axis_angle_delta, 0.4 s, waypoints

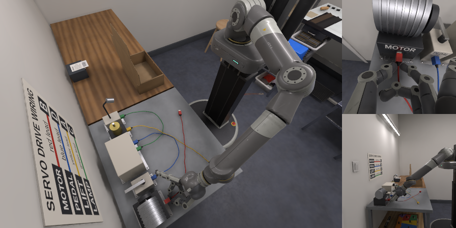R 737 350 846, 69 -18 -70, -10 -98 15, 6, tips 0 -17 176, 30 125 157, 0 12 178, -30 -25 119. Camera 800 399 1669, -33 -42 -84, -80 61 1

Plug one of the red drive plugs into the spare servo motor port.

position: 0.4 -0.1 0.1; gripper: 0.4; thumb: 0.0 0.0 0.0; index: 0.0 0.2 -0.3; middle: 0.0 -0.2 0.0; ring: 0.0 0.0 0.0
